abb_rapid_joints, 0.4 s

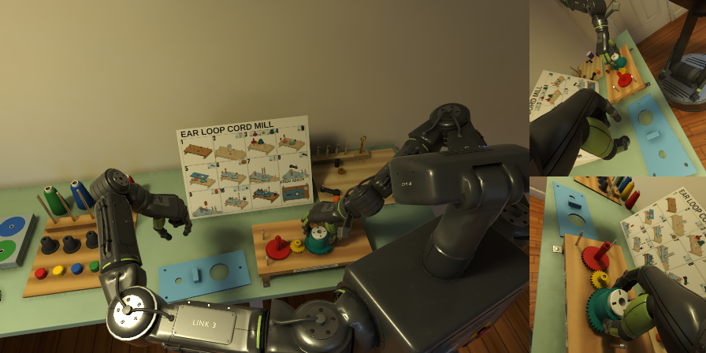R joints 95 32 -115 131 38 -61 86, 372 -28 854, 0 1 -100, 85 53 0, 47, tips 16 16 124, 24 78 125, 6 78 125, -10 43 56, -22 42 51. L joints 83 55 -70 67 118 -100 -84, 488 339 977, -1 0 -100, 19 98 0, 15, tips 15 -26 124, 15 -68 126, 6 -44 74, -10 -40 66, -21 -39 59. Torso joints 379. Base. Camera -144 405 1770, 63 -32 -71, -48 -88 -3
T_ROB_R: MoveAbsJ [94.7,32.0,-115.2,131.0,37.8,-61.4,85.6], vmax, fine, tool0;
T_ROB_R: g_MoveTo 47.4;
T_ROB_R: Set_thumb [16.0,15.5,124.0];
T_ROB_R: Set_index [24.5,77.5,125.2];
T_ROB_R: Set_middle [6.0,78.4,125.1];
T_ROB_R: Set_ring [-10.0,42.7,56.1];
T_ROB_R: Set_little [-22.1,41.9,51.0];
T_ROB_L: MoveAbsJ [82.9,55.2,-70.2,67.0,118.4,-99.8,-83.6], vmax, fine, tool0;
T_ROB_L: g_MoveTo 15.3;
T_ROB_L: Set_thumb [14.6,-25.6,124.3];
T_ROB_L: Set_index [15.0,-67.8,125.6];
T_ROB_L: Set_middle [6.2,-43.8,74.0];
T_ROB_L: Set_ring [-10.0,-40.2,66.0];
T_ROB_L: Set_little [-21.1,-39.2,59.4];
Set_torso [379.4];
Set_base [0.0,0.0,0.0];

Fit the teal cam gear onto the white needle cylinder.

T_ROB_R: MoveAbsJ [93.4,31.8,-115.6,130.5,36.2,-61.4,85.9], vmax, fine, tool0;
T_ROB_R: g_MoveTo 32.5;
T_ROB_R: Set_thumb [15.9,33.5,121.0];
T_ROB_R: Set_index [23.5,68.5,124.2];
T_ROB_R: Set_middle [6.0,69.4,123.1];
T_ROB_R: Set_ring [-10.1,43.0,56.1];
T_ROB_R: Set_little [-21.8,42.0,51.0];
T_ROB_L: MoveAbsJ [82.9,55.1,-70.2,67.0,118.4,-99.8,-83.6], vmax, fine, tool0;
T_ROB_L: g_MoveTo 15.2;
T_ROB_L: Set_thumb [14.7,-25.7,124.3];
T_ROB_L: Set_index [14.8,-68.3,125.6];
T_ROB_L: Set_middle [6.1,-43.8,73.3];
T_ROB_L: Set_ring [-10.0,-40.2,66.1];
T_ROB_L: Set_little [-21.6,-39.2,59.5];
Set_base [0.2,0.1,0.0];
